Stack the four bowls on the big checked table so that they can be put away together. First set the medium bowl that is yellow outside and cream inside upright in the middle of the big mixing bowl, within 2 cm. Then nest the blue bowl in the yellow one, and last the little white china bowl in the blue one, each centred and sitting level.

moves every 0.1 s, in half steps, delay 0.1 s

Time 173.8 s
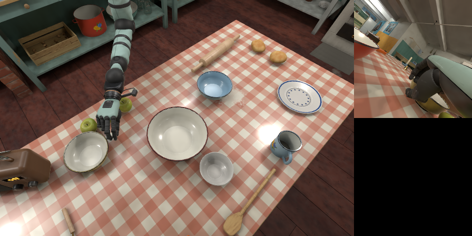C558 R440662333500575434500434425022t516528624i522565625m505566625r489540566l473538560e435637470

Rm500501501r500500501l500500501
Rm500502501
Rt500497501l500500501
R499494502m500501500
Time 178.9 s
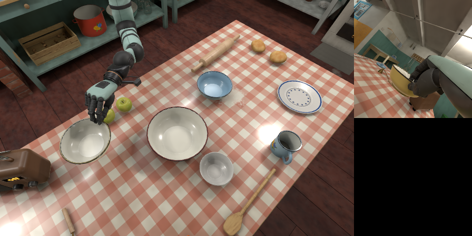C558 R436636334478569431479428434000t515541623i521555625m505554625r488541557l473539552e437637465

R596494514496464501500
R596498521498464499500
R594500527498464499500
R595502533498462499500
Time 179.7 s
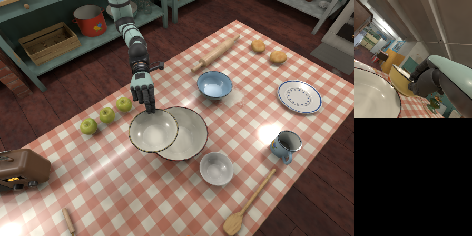C558 R480635345517568429516427434000t515541623i521555625m505554625r488543556l472540551e434637474

R550516535502478501500
R531518523500486500500
R513518512501492498500
R503512503
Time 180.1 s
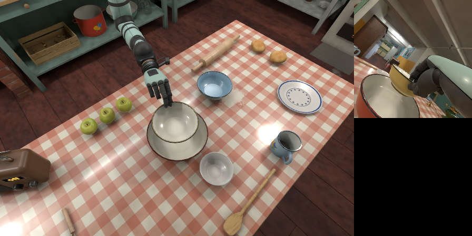C558 R491638353528569433527428437000t515541623i521555625m505554625r488543556l472540551e433637477

R500504500
R500500500498500499500
hold
hold
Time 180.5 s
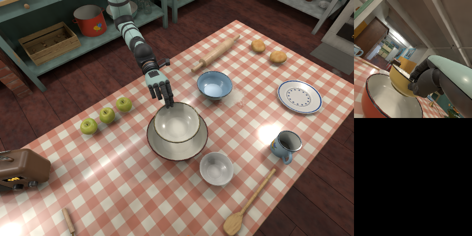C558 R492639353529569434528428437000t515541623i521555625m505554625r488543556l472540551e432637477

R501504498500500500500
R501514496502500501500
R500528492506500502500
R501544490511500505500
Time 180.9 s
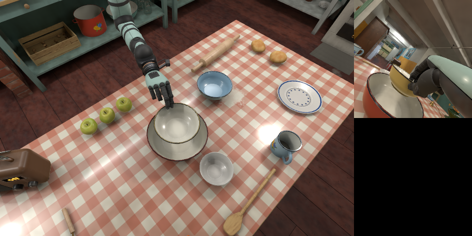C558 R492641353529570434528428436000t515541623i521555625m505554625r488543556l472540551e433637477

R500548492516500509500
R500542494522500510500t505532483i498480490m500480487l500501500
R502534492528500512500
R504526493530500513500
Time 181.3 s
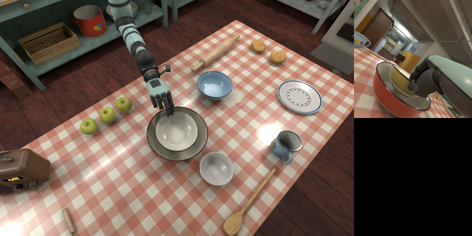C558 R492652352525579444532439428000t515541623i521555625m505554625r488543556l472540551e434637474

R504520495532500513500
R501516496533500516500
R502514494531500515500
R504514495529500514500t505534481m500482489
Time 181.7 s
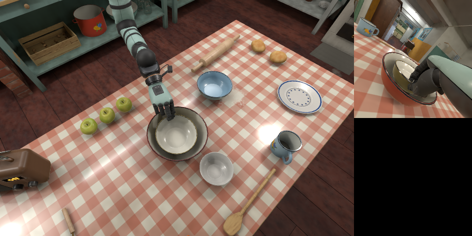C558 R492657351516592465537462415000t515540623i521553624m505553624r488543556l472541551e438637465

R501512496524500511500
R501508498517500507500t504533482i499484492m500484491
R500506500511500505500t502517493i499492497m500492496
R503502497t500501500i500501500m500500501
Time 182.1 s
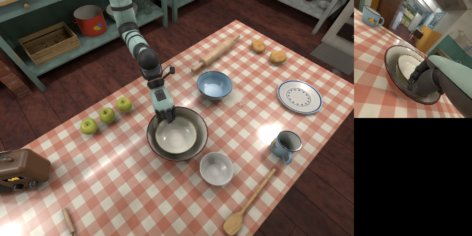C558 R492660351508598482540480410000t515539624i521552624m505552624r488543556l472541551e442636456

R501500496t500501500m500501500
Rt500501499i500502500
R501498496t500501499m500501499
Rt500500499i500502500m500502500
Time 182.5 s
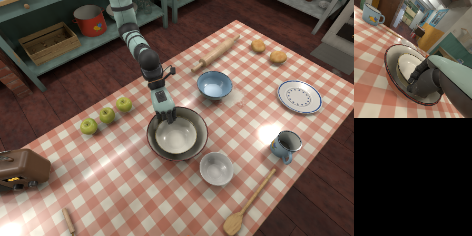C558 R492660350507598484540483410002t515536625i521554624m505553624r488543556l472541551e442636455

R501498496t500497499i500504500m500505500
R501500498
Ri500502500
Ri500499500
